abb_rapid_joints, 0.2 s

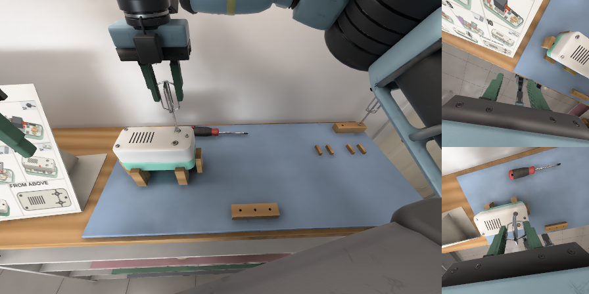R joints 141 6 -92 70 -67 99 -102, 520 3 243, -1 0 -100, -23 -97 0, 36. L joints 153 52 -103 110 -64 98 57, 439 259 230, 0 0 -100, 0 -100 0, 50. Torso joints 405. Base. Head -15 48. Camera 190 -20 429, 65 -17 -74, -26 -97 0
T_ROB_R: MoveAbsJ [140.8,6.1,-91.8,69.7,-67.2,99.2,-102.0], vmax, fine, tool0;
T_ROB_R: g_MoveTo 36.1;
T_ROB_L: MoveAbsJ [152.8,52.4,-103.2,109.9,-64.1,97.5,56.8], vmax, fine, tool0;
T_ROB_L: g_MoveTo 50.4;
Set_torso [405.4];
Set_base [0.0,0.0,0.0];
Set_head [-14.9,48.0];

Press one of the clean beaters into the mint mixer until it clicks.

T_ROB_R: MoveAbsJ [140.3,6.3,-92.0,70.2,-67.5,98.7,-101.7], vmax, fine, tool0;
T_ROB_R: g_MoveTo 26.2;
T_ROB_L: MoveAbsJ [152.8,52.4,-103.2,109.8,-64.1,97.5,56.7], vmax, fine, tool0;
